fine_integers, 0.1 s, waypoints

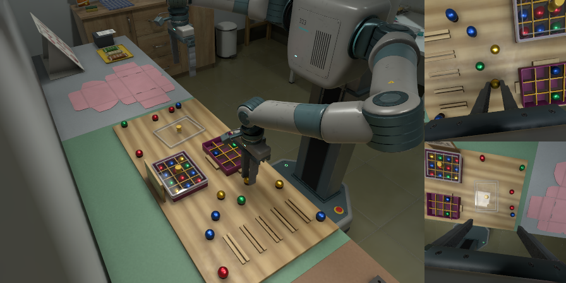R 500 -295 267, 0 0 -100, 0 -100 0, 128. L 525 173 66, 0 0 -100, 0 -100 0, 27. Base. Camera 965 698 791, -39 -66 -64, -85 53 -3
49979,-29501,26660,31409,-14,-34,12800,52451,17309,6588,31405,16,2,2724,0,0,0

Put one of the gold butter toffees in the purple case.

49958,-29501,26659,31408,-13,-14,12800,50924,12665,9912,31433,-14,48,2223,-29,-1,0
